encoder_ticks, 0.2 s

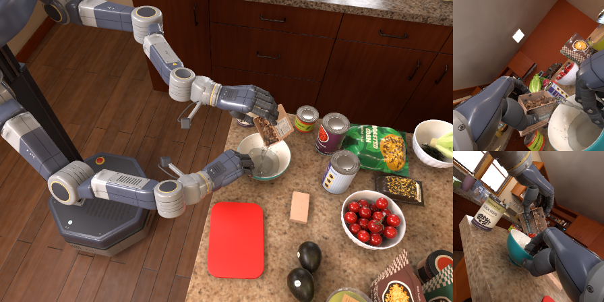R joints 25 65 -26 41 91 -61 -67, 744 -187 60, 43 48 -77, 51 57 64, 3, tips 16 36 123, 22 54 125, 4 53 124, -12 57 121, -28 53 109. L joints -12 89 -83 38 6 -45 66, 789 -100 158, 74 7 -67, -66 24 -71, 40, tips 15 -20 125, 21 -78 125, 3 -73 126, -13 -70 122, -27 -70 109. Torso joints 586. Camera 809 -693 885, -11 55 -83, 98 21 0
2331,2791,1749,2518,3087,1358,1283,3,16,36,123,22,54,125,4,53,124,-12,57,121,-28,53,109,1916,3062,1109,2481,2116,1534,2797,40,15,-20,125,21,-78,125,3,-73,126,-13,-70,122,-27,-70,109,586

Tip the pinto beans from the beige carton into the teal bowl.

2330,2790,1750,2514,3089,1358,1282,0,16,47,120,21,47,122,4,52,124,-12,56,121,-27,51,109,1935,3054,1089,2503,2089,1552,2780,26,18,-58,111,21,-58,121,4,-60,122,-13,-66,121,-28,-70,109,586
